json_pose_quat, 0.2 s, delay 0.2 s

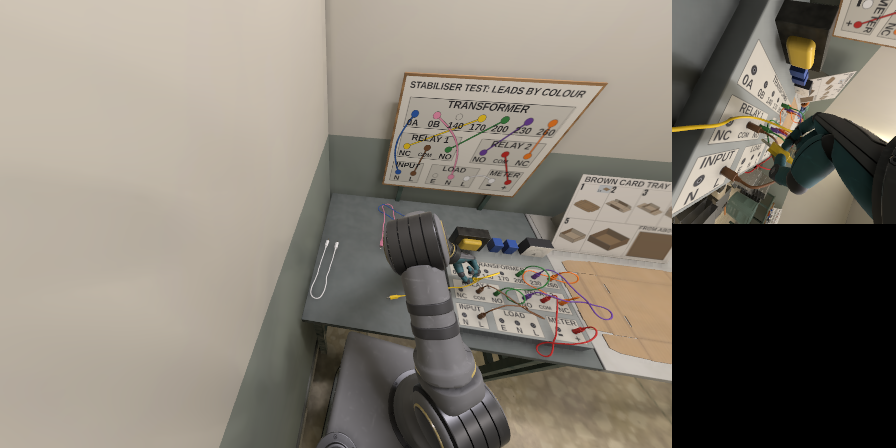R 414 -148 130, -58 -59 -56, 74 -67 -5, 1, tips 15 30 90, 15 50 91, 5 38 53. Base. Camera 14 179 765, 62 17 -77, 26 -97 0
{"arm": {"position": [0.414, -0.148, 0.130], "rotation": [0.169, 0.802, 0.368, -0.439], "gripper": 0.001, "thumb": [0.015, 0.030, 0.090], "index": [0.015, 0.050, 0.091], "middle": [0.005, 0.038, 0.053]}, "base": [0.000, 0.000, 0.000]}

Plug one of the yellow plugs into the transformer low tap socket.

{"arm": {"position": [0.417, -0.157, 0.084], "rotation": [0.188, 0.809, 0.363, -0.423], "gripper": 0.000, "thumb": [0.016, 0.042, 0.084], "index": [0.018, 0.038, 0.084]}}
